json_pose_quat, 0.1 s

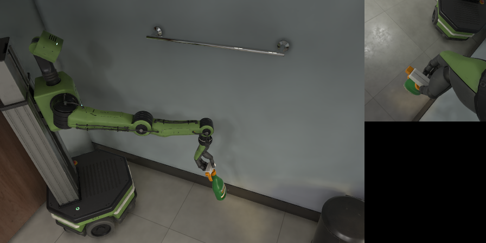R 635 -427 528, 39 -37 -84, -76 38 -52, 20, tips 14 32 123, 22 69 125, 3 67 125, -13 64 122. Camera 299 -1367 1684, 18 74 -65, 94 -32 -11
{"arm": {"position": [0.635, -0.427, 0.528], "rotation": [0.079, -0.488, 0.826, -0.271], "gripper": 0.020, "thumb": [0.014, 0.032, 0.123], "index": [0.022, 0.069, 0.125], "middle": [0.003, 0.067, 0.125], "ring": [-0.013, 0.064, 0.122]}}

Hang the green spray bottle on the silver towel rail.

{"arm": {"position": [0.635, -0.426, 0.550], "rotation": [0.082, -0.488, 0.824, -0.275], "gripper": 0.005, "thumb": [0.017, 0.068, 0.106], "index": [0.021, 0.046, 0.117], "middle": [0.005, 0.050, 0.117], "ring": [-0.012, 0.060, 0.121]}}
